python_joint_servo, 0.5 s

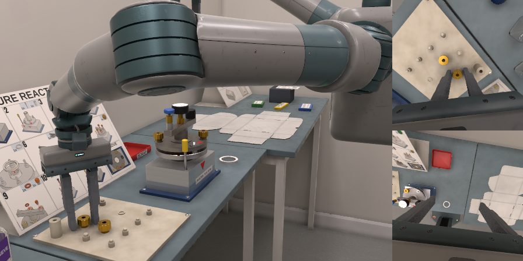R joints 122 25 -95 87 -62 100 -117, 591 -108 368, 0 0 -100, 0 -100 0, 128. L joints 106 64 -122 101 -86 72 1, 564 462 21, -1 0 -100, 55 83 0, 35. Torso joints 628. Base. Camera 42 1028 414, 40 -88 -27, -91 -41 -2
right.servo_j([2.128, 0.434, -1.654, 1.516, -1.074, 1.749, -2.036])
right.gripper.move(0.128)
left.servo_j([1.851, 1.121, -2.124, 1.761, -1.506, 1.257, 0.010])
left.gripper.move(0.035)
torso.move(0.628)
base.move(0.000, 0.000, 0.000)

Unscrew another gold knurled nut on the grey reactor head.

right.servo_j([2.127, 0.435, -1.654, 1.518, -1.075, 1.748, -2.036])
left.servo_j([1.964, 1.158, -2.039, 1.924, -1.469, 1.417, -0.462])
left.gripper.move(0.030)
